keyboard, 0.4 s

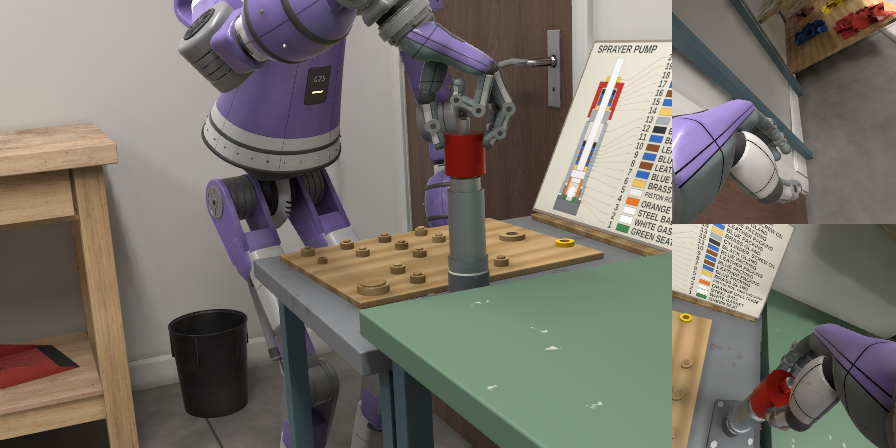R 140 139 1021, 0 100 2, 100 0 -8, 40, tips 15 19 124, 24 74 126, 6 73 125, -10 43 55. L 271 687 1701, 0 100 0, -61 0 79, 34, tips 15 -22 124, 21 -72 125, 4 -71 126, -12 -72 122. Base. Camera 1121, -2 22 97, 100 7 0

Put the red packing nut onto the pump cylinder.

R> f7 x15
